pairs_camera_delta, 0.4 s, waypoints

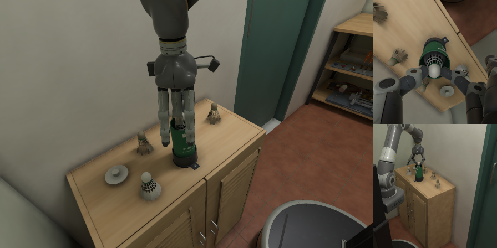R -17 -28 535, 6 76 65, -3 65 -76, 20, tips 0 -24 175, 30 101 174, 0 20 177, -30 101 174. Camera 515, -6 -76 -65

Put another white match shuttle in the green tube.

position x=+1 y=+12 z=+10 rotation rx=+0.1 ry=+0.3 rz=+0.6 grip=-14 thumb thumb_x=+0 thumb_y=+8 thumb_z=-3 index index_x=+0 index_y=+0 index_z=+0 middle middle_x=+0 middle_y=-13 middle_z=-5 ring ring_x=+0 ring_y=+0 ring_z=+0
